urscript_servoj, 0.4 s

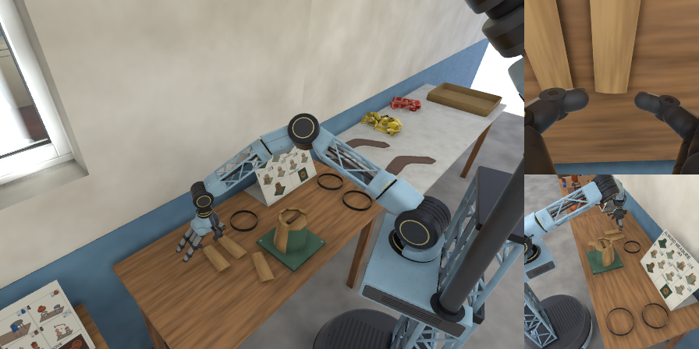R joints 15 68 49 81 -57 57 -19, 822 180 54, 0 0 -100, 39 92 0, 52, tips 0 -38 160, 30 124 158, 0 37 163, -30 124 157. Torso joints 558. Base. Camera 166 912 1130, 38 -71 -59, -88 -48 2
servoj([0.2596, 1.1913, 0.8565, 1.4109, -0.9896, 1.0029, -0.3383])
rq_move(168)
set_thumb([0.000, -0.038, 0.160])
set_index([0.030, 0.124, 0.158])
set_middle([0.000, 0.037, 0.163])
set_ring([-0.030, 0.124, 0.157])
set_torso([0.558])
set_base([0.000, 0.000, 0.0000])

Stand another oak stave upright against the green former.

servoj([0.2576, 1.2007, 0.8500, 1.4102, -0.9981, 0.9884, -0.3394])
set_thumb([0.000, -0.039, 0.161])
set_index([0.030, 0.125, 0.157])
